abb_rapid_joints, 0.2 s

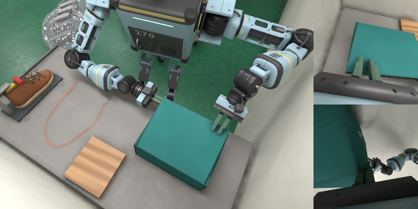R joints 62 25 -77 113 -158 6 -153, 376 137 962, 21 98 1, -97 21 9, 2. L joints 104 89 -82 131 72 -56 31, 456 360 1025, 59 -19 -78, -29 -96 1, 15. Torso joints 449. Base. Camera 827 209 1747, -48 -12 -87, -29 96 3
T_ROB_R: MoveAbsJ [61.5,24.8,-77.3,112.6,-157.5,6.2,-152.8], vmax, fine, tool0;
T_ROB_R: g_MoveTo 1.9;
T_ROB_L: MoveAbsJ [104.3,88.9,-82.1,131.2,72.2,-56.2,30.7], vmax, fine, tool0;
T_ROB_L: g_MoveTo 15.4;
Set_torso [448.7];
Set_base [0.0,0.0,0.0];

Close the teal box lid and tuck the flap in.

T_ROB_R: MoveAbsJ [61.2,24.7,-77.3,112.2,-156.6,5.5,-154.3], vmax, fine, tool0;
T_ROB_R: g_MoveTo 0.0;
T_ROB_L: MoveAbsJ [104.3,88.9,-82.1,131.1,72.4,-56.4,30.6], vmax, fine, tool0;
Set_base [0.0,0.1,0.0];
